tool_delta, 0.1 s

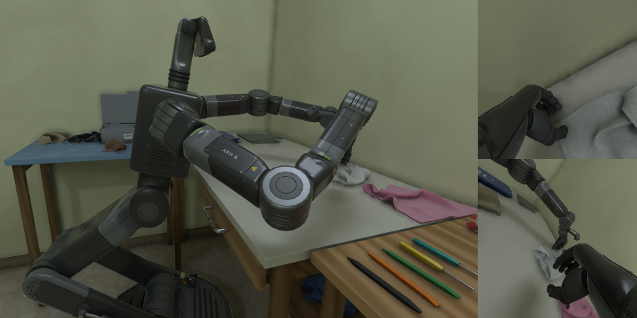R 309 183 813, 10 93 36, 24 -37 90, 32, tips 15 23 125, 21 70 125, 4 71 125, -12 71 122, -28 73 109. L 464 312 1152, -4 100 -3, -84 -4 -53, 32, tips 15 -23 124, 21 -70 126, 4 -71 126, -13 -71 122, -28 -73 109. Base. Camera 1139, 1 26 96, 100 -4 0

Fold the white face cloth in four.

R500499500t500500500i500500500m500500501r500500500l500500500 L500499505500500500499t500500500i500500500m500499500r500499500l500500500 B500500500
